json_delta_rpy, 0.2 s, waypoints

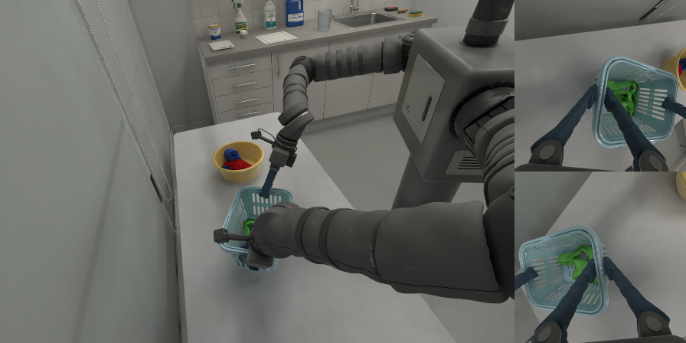R 504 77 911, 37 26 -89, -10 -94 -32, 9. L 528 300 911, 39 -34 -85, -10 -94 33, 10. Camera 403 682 1505, 15 -76 -64, -99 -12 -8

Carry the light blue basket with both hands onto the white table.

{"right": {"position": {"x": -55.7, "y": 12.0, "z": 7.5}, "rotation": {"roll": -0.5, "pitch": 0.2, "yaw": -1.8}, "grip": 0.00}, "left": {"position": {"x": -47.6, "y": 11.2, "z": 7.7}, "rotation": {"roll": 0.1, "pitch": 0.2, "yaw": -2.0}, "grip": 0.00}}
